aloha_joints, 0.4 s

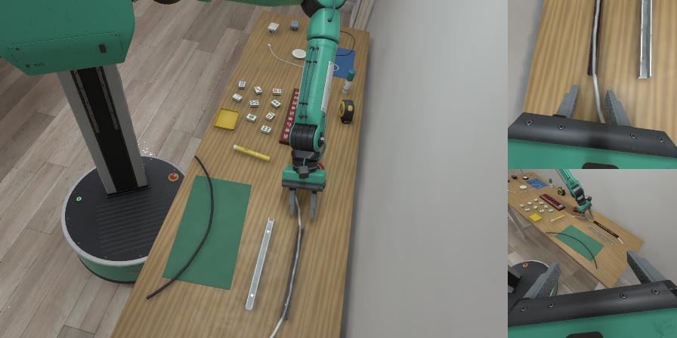R joints 55 40 -28 102 -71 86 -58, 578 -158 1224, -2 85 -53, 94 19 28, 110. L joints 63 78 -103 101 49 -20 -171, 544 484 825, 56 -15 -82, -58 -77 -26, 44. Torso joints 718. Camera 978 116 1695, -56 26 -79, 34 94 8
[1.100, 1.358, -1.804, 1.756, 0.856, -0.341, -2.986, 0.40, 0.954, 0.706, -0.489, 1.775, -1.243, 1.499, -1.018, 1.00, 0.718]

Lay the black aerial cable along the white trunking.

[1.093, 1.403, -1.771, 1.852, 0.799, -0.401, -2.881, 0.40, 0.954, 0.706, -0.489, 1.776, -1.243, 1.499, -1.017, 1.00, 0.718]
